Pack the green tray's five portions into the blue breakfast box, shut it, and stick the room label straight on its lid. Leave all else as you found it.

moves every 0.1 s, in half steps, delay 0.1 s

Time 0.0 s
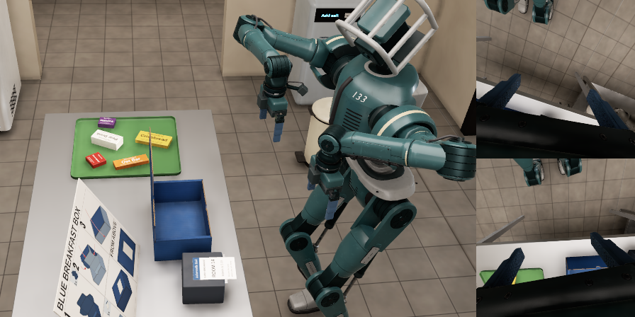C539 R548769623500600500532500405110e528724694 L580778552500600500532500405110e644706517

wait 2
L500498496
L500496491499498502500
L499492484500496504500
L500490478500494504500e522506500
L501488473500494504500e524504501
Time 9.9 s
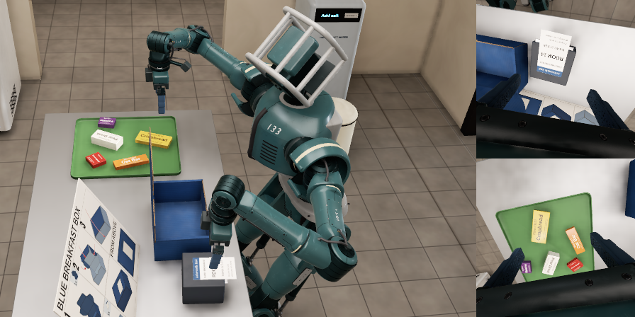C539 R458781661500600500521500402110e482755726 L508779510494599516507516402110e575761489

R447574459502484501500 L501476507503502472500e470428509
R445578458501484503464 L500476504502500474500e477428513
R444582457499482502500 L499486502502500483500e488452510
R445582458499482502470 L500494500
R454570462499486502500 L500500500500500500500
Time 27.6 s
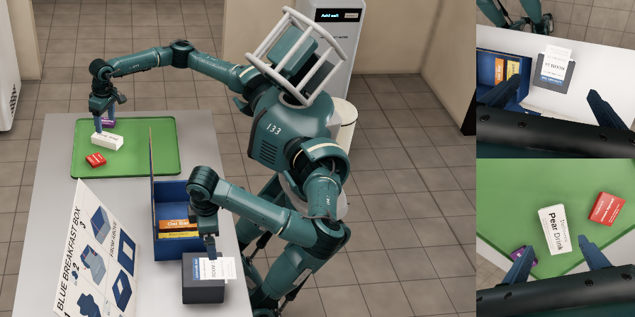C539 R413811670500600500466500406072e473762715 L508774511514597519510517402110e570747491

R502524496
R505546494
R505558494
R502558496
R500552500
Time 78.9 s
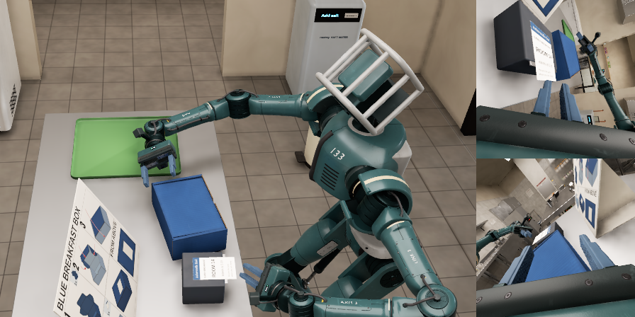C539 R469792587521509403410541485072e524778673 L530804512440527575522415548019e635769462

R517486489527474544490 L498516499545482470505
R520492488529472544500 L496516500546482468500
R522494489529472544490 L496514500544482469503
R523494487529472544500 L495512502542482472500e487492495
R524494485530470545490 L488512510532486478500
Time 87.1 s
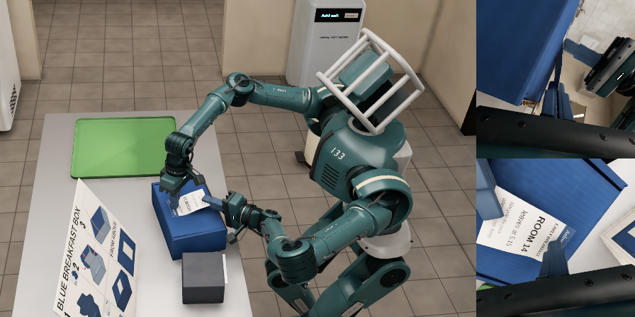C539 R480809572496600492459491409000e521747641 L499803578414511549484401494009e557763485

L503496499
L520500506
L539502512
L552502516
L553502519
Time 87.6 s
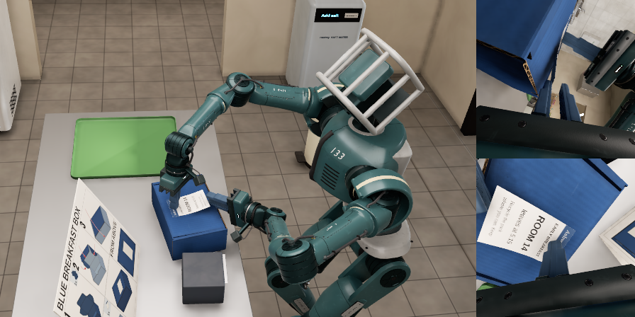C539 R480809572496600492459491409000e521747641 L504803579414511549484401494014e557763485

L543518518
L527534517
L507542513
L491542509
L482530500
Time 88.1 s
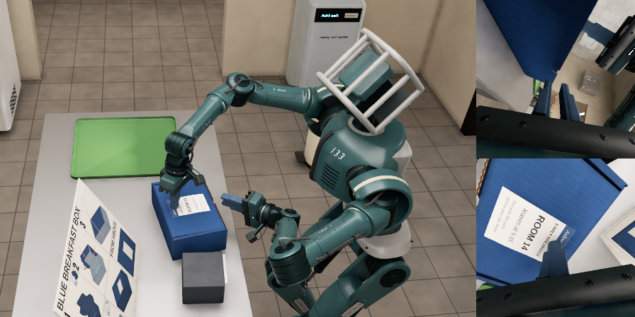C539 R480809572496600492459491409000e521747641 L513810584414511549484401494014e554772490

R502508501 L480516494501500498500
R512510504 L485506494
R523510508
R530510511
R532512512
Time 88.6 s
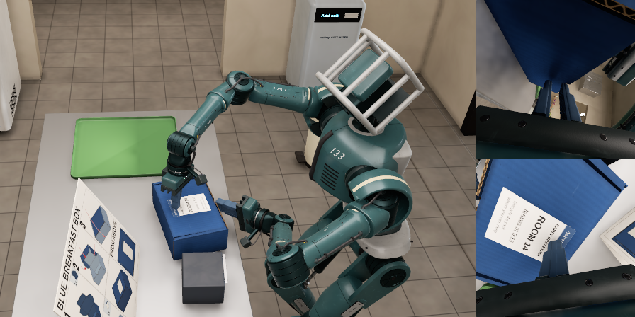C539 R482809573495599491458490410000e521746643 L510813584414511550484402494014e554772489

R535512511
R535512511e502488517
R535510511
R535512511
R535512511502500496500
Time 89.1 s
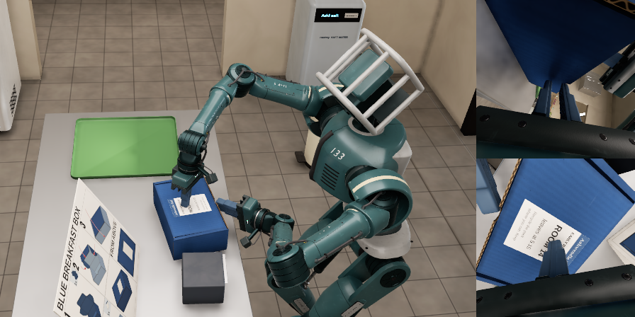C539 R490809576495599491459490409000e522742649 L510813584414511550484402494014e554772489

R535512511
R535512511
R535512511
R535512511
R536512512
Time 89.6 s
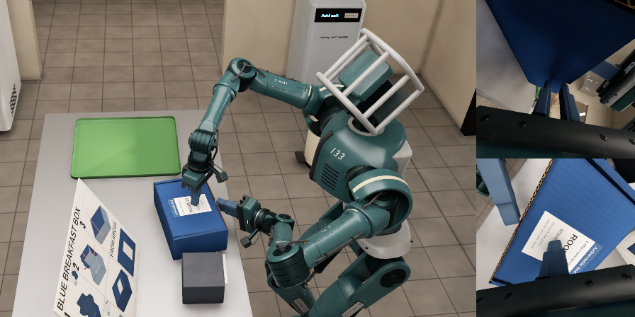C539 R497809578494599491459490409000e522741654 L510813584414511550484402494014e554772489

R535512514
R534512513
R522512509
hold
R510510503
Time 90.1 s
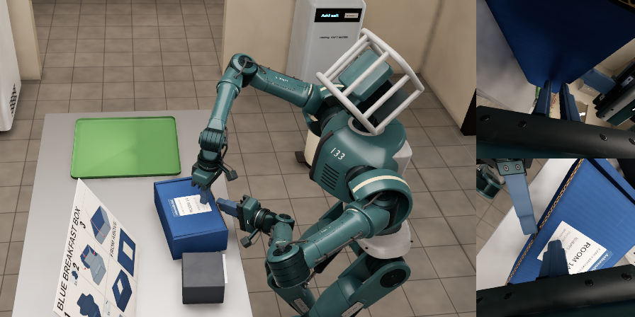C539 R502809580494599491459490409000e523739656 L510813584414511550484402494014e554772489

hold
R510506503
R508484502
R504458502502500496510 L498500495
R492436507498500499500 L516494486
R482428518495500502534 L534484475500500500513
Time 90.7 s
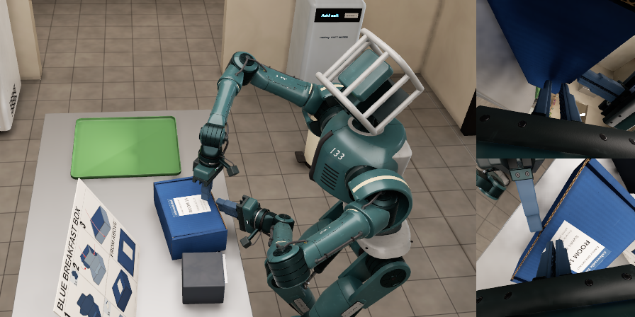C539 R502802581496600492459491409010e524737658 L511812582414511549484402494014e555772488

R464424533491500504500 L538472454500506500500
R450422544488500505540e519480550 L533462438500512500528
R443422549486500506537e519484550 L528454429500516500500
R445424548486500506540e517488545 L526450425502516501540e635466411
R453436541488500505534 L518450423502516501540e660490419
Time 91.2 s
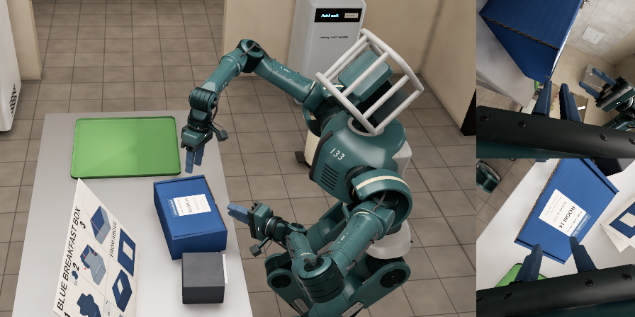C539 R491783591492598481460480411050e528733668 L519803568419512557483402496014e571763473

R466454530491500504500 L512452425499516502540e659506443
R480474517 L508460434499512502540e631510465
L506470449500510500537
L505472455500510500500
R500502500 L503480463498506499500
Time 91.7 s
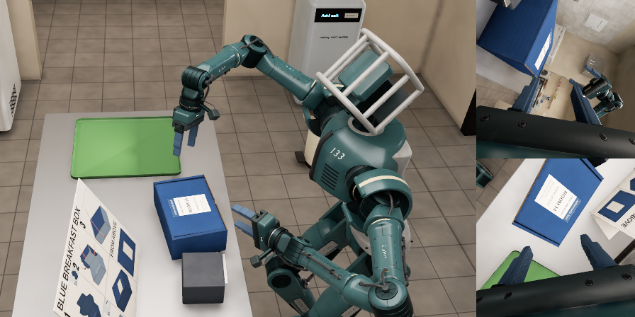C539 R485774596489597476460474412080e530731673 L522792550426511566483401497057e607763459

Re500500500 L501492480e530512500
Le511512501
L498502499
hold
Re498500499 Le502512501
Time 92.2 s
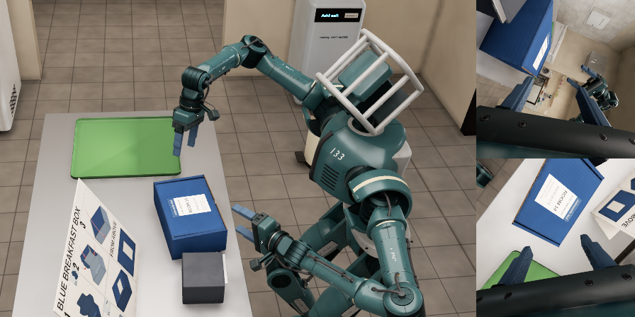C539 R485774596489597476460474412080e530732673 L522790546427511567483402498072e616766459

hold
hold
Re500500500 Le502510501
hold
L502502501500502500500
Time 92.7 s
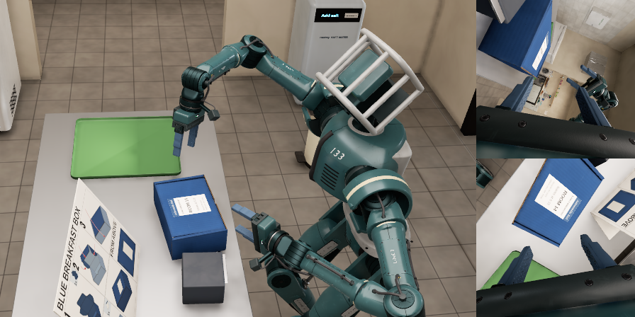C539 R485775596489597476460474412080e530732673 L522790546427511567483402498072e616768459

L501498503e504510502
Le504514502
hold
L500498500500500500508
L500494500502502501500e505512503
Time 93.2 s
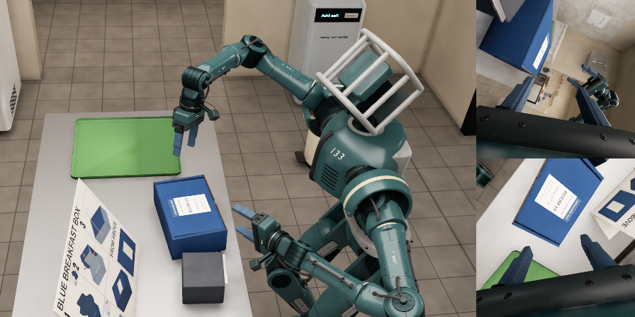C539 R485774596489597476460474412080e530732673 L522790547427511568483402498074e617771459

L501492498e511518501
L502496492500502500500e517520502
L501494485497502501500e520520504
L499496484498502499500e519518503
L500492487e516516504
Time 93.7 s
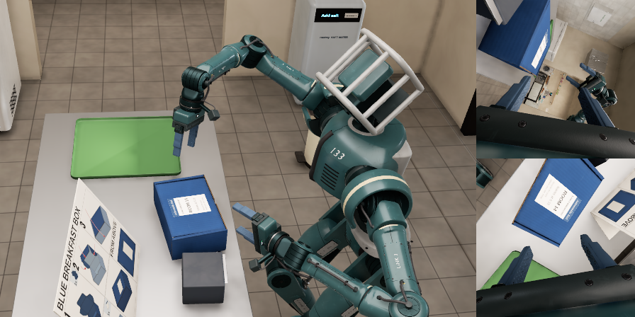C539 R485775596489597476460474412080e530732673 L523789544429511569482402498080e621775460

L500490487500502500500e513514505
L501494489e509510505
Le504504502
hold
hold
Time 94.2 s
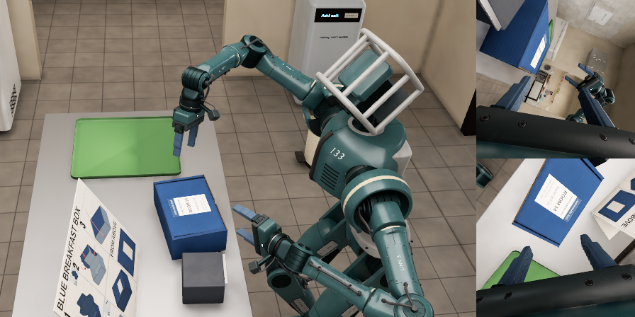C539 R485775596489597476460474412080e530731673 L523787542429512570482402498080e624777461

hold
hold
hold
hold
hold
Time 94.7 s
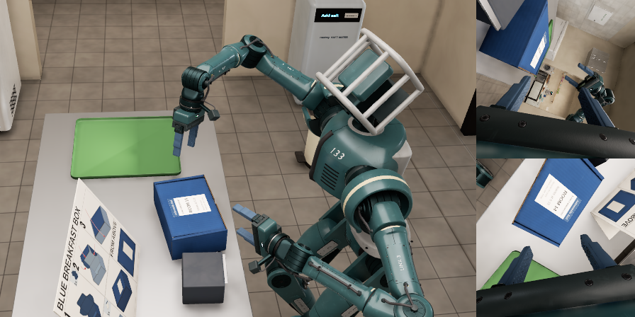C539 R485775596489597476460474412080e530731673 L523787542429511570482402498080e623777461

hold
hold
hold
hold
hold
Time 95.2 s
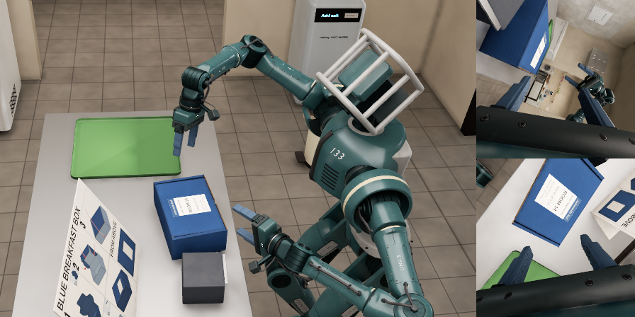C539 R485775596489597476460474412080e530731673 L523787542429511570482402498080e623777461

done
